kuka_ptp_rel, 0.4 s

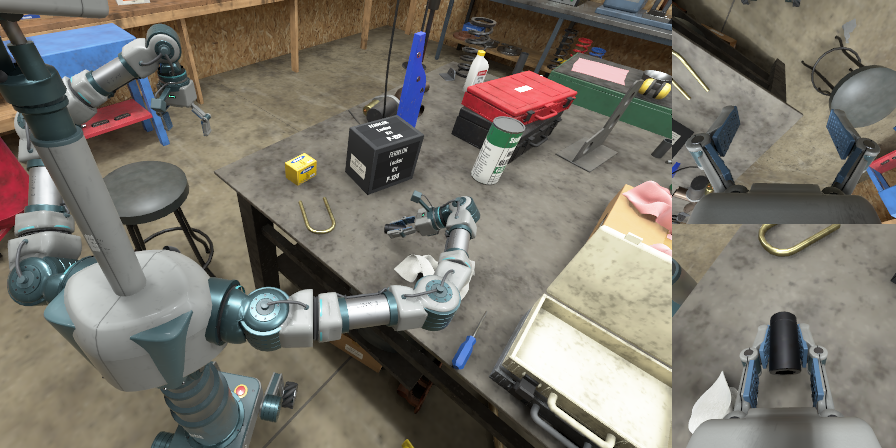R joints 100 78 -94 66 -39 92 -93, 477 -498 974, 14 76 -64, 99 -16 3, 30. L joints 130 23 -84 75 -62 115 -120, 477 105 1223, 0 0 -100, 0 100 0, 96. Torso joints 282. Base. Camera -266 -382 1728, 69 6 -72, 15 -99 6

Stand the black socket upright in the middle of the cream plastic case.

R: PTP_REL {A1 9.35, A2 6.35, A3 4.46, A4 9.08, A5 -18.35, A6 9.59, A7 6.20}
R: GRIP(0.0)
